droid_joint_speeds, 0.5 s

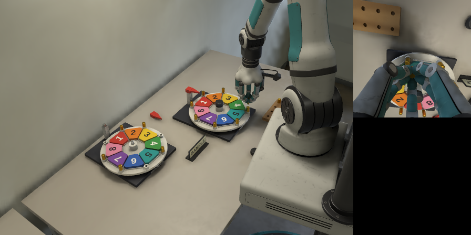R joints 51 19 130 -1 31 -86, 305 -311 122, 0 -1 -100, 82 57 -1, 6, tips 0 -12 146, 11 -3 146, 6 9 146, -6 8 146, -10 -3 145. Torso joints 708. Base. Camera 13 726 912, 40 -67 -63, -89 -46 -7

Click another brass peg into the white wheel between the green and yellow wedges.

[-0.68, 0.03, -0.08, 0.00, 0.05, 1.09, 0.87, 0.000, 0.000, 0.000, 0.000, -0.002, 0.000, 0.000, 0.000, 0.000, 0.000, 0.000, 0.000, -0.002, 0.000, 0.002, 0.000, 0.000, 0.000, 0.000]
